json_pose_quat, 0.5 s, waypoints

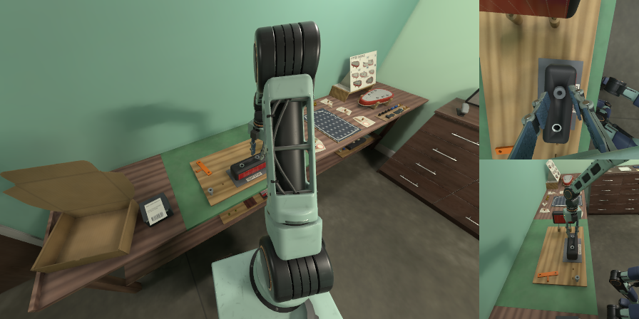R 521 -127 121, 0 0 -100, -83 -56 0, 41. Base. Camera -4 114 698, 65 -18 -74, -27 -96 0
{"arm": {"position": [0.521, -0.127, 0.121], "rotation": [0.002, 0.884, -0.468, 0.001], "gripper": 0.041}, "base": [0.000, 0.000, 0.000]}

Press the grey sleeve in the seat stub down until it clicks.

{"arm": {"position": [0.520, -0.127, 0.112]}}
